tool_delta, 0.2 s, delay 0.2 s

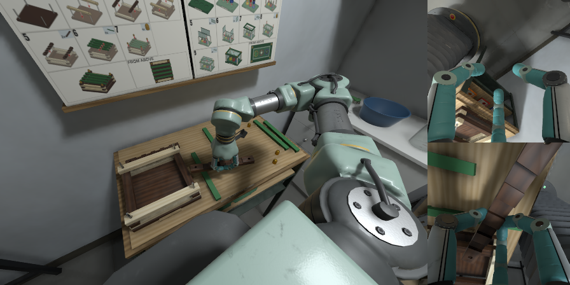R 36 483 346, 0 100 2, 16 2 -99, 19, tips 0 -27 146, 8 10 141, -7 11 142. L -487 419 -80, 0 100 0, -95 0 -30, 49, tips 0 33 147, 28 -17 146, -28 -16 147. Base. Head -34 46. Camera 716, 0 72 70, 100 0 0

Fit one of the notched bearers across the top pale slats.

R386495470501501545485t500526488i502480495m496482497 L501500500500500500499t500501500i500500501m500500500 B500500500 E500500
